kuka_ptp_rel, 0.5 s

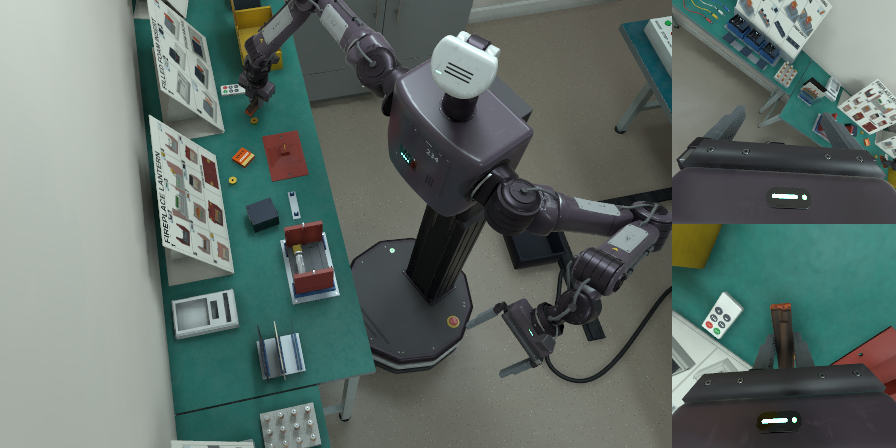R joints 59 97 -120 77 -26 7 56, 179 -686 51, 4 -14 -99, -38 91 -14, 25. L joints 101 142 -64 139 -71 34 -68, 289 414 471, 67 -25 -70, 2 -93 36, 110. Torso joints 911. Base. Camera 780 498 1748, -28 -35 -89, -80 60 2

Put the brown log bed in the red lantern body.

R: PTP_REL {A1 -1.28, A2 7.94, A3 6.42, A4 29.28, A5 -0.43, A6 -29.13, A7 -0.42}
R: GRIP(0.0)
L: PTP_REL {A1 0.06, A2 0.06, A3 0.09, A4 0.14, A5 -0.04, A6 0.04, A7 0.08}
